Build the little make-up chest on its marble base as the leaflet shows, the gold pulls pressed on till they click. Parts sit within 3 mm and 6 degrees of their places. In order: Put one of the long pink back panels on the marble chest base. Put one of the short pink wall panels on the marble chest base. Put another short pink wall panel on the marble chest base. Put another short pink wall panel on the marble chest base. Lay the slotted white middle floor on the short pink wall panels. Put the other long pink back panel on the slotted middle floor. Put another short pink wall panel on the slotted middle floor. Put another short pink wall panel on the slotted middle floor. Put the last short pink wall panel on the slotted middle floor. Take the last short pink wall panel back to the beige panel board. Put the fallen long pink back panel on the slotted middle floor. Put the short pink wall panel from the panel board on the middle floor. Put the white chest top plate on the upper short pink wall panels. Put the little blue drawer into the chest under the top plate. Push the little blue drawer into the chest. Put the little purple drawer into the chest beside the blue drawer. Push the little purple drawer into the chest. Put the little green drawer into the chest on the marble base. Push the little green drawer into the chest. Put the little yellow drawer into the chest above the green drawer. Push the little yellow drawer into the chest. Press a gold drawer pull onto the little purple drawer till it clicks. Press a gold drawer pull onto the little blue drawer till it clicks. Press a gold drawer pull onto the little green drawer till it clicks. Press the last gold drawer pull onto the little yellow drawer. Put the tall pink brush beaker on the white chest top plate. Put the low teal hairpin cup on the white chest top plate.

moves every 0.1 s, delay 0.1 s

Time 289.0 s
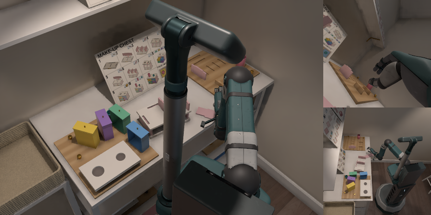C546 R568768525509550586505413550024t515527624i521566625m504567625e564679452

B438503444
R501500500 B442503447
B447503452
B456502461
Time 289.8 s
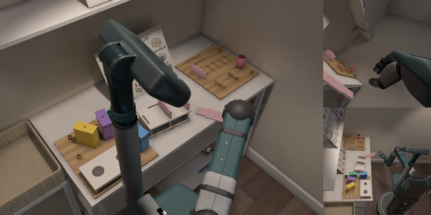C546 R580768483531550581518413546024t515527624i521566625m504567625e558679414

hold
hold
hold
R499504502502500499500 B500500500
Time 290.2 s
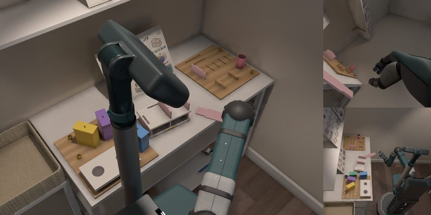C546 R580768483531550581518413547024t515527624i521566625m504567625e557679413

R497510505504499499500
R494518508506498498500
R492526512509498496500
R489534515513497495500
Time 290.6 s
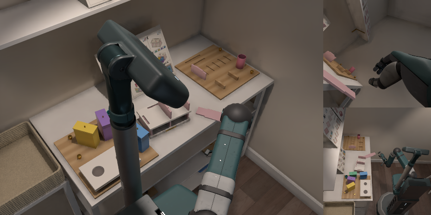C546 R578772485531545584515410542024t515527624i521566625m504567625e557687416

R487537517515497495500
R487537516514497496500
R487533514512497496500
R490526511510498497500
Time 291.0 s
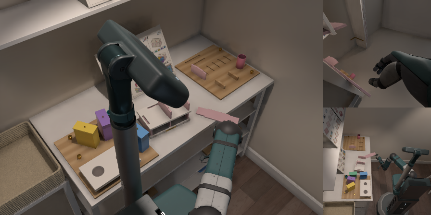C546 R573787493530524592507403523024t515527624i521566625m504566625e554715420

R492521508508498498500
R494514505505498499500
R496508503503499499500
R498503502
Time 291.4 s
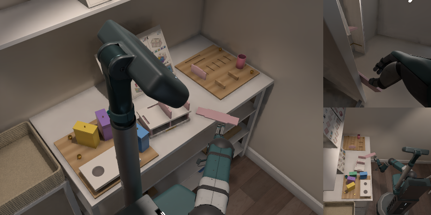C546 R570796497527511595503401511024t515527624i521566625m504566625e551733418

hold
hold
hold
R502499506
R505499514
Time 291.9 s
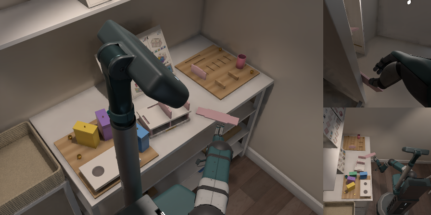C546 R569797497527510596502401510024t515527624i521566625m504566625e551735417

R506500520
R507500523
R507499524
R507500522
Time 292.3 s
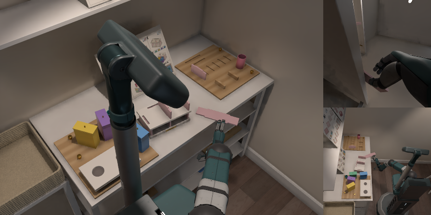C546 R572797505527510596502400509024t515527624i521566625m504566625e550739416

R506500517
R504500511
R502499506
hold
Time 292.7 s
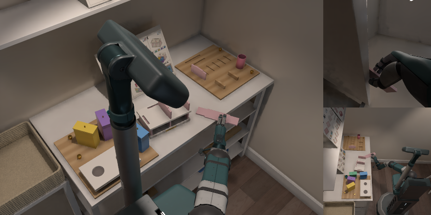C546 R574797513527510596503401510024t515527624i521566625m504566625e550745414

hold
hold
Rt500506500i500495500m500495500
hold
Ri500495500m500495500
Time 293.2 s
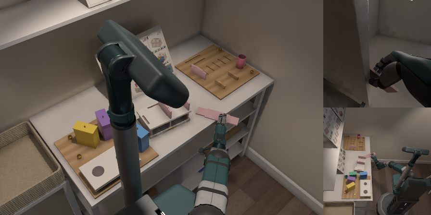C546 R574796514527510596503401510022t515528625i521566625m504566625e550745414

Rt500505500i500495500m500495500
Rt500504500i500495500m500495500
Rt500505500i500495500m500495500
Rt500499500i500494500m500495500
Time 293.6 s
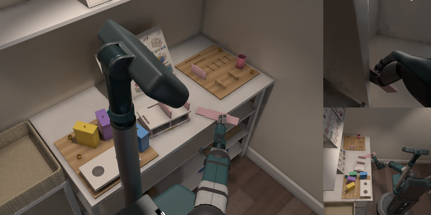C546 R574797514527510596503401510009t515534625i521559626m504559625e550745414

Ri500494500m500495500
R500500500t500502499m500499499
Rt501513496i500496497m500498498
Rt502522492i499491495m500496497
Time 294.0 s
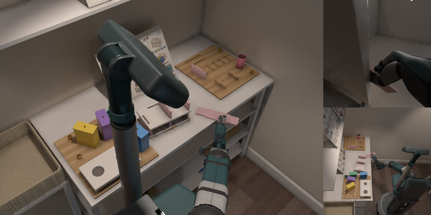C546 R574796514527510596502401510006t515533625i521554626m504554626e550745414

Rt503526490i499486493m500493497
hold
hold
Rt502523491m501492496
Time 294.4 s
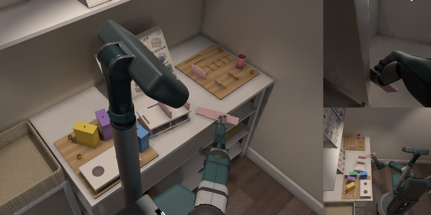C546 R574797514527510596503401510002t515537624i522555625m503555625e550745414

Ri498485493
hold
R500497500
R500491500
R500483500
R500475500
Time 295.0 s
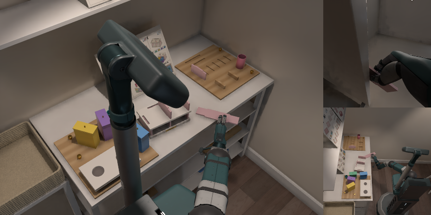C546 R574795514527510596503401510002t515537624i522554625m504555625e550742415

R500469500499500501500
R500466501498500501500
R499470504494499502500
R498477507489499504500
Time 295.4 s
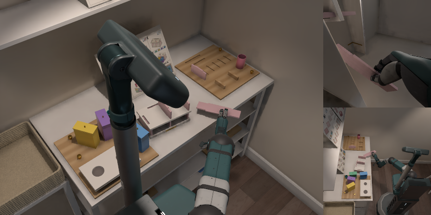C546 R574782514527512595503401512002t515537624i522554625m504555625e551726420

R498482508485499506500
R497484508483498507500
R497484508483499507500
R497485509483499507500
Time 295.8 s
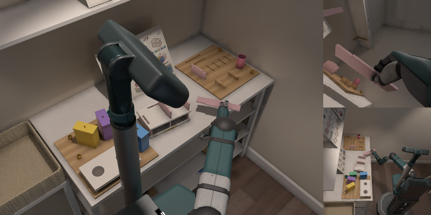C546 R573775517523534591511406532002t515537624i522554625m504555625e551704421

R497486509483499507500
R496485509482499506500
R496485509482499506500
R497485509483499507500
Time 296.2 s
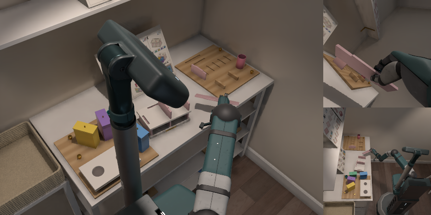C546 R571769521517559579519419556002t515537624i522554625m504555625e549686419

R498485510483500507500
R497485510482500506500
R497485510482500506500
R497486509482500506500
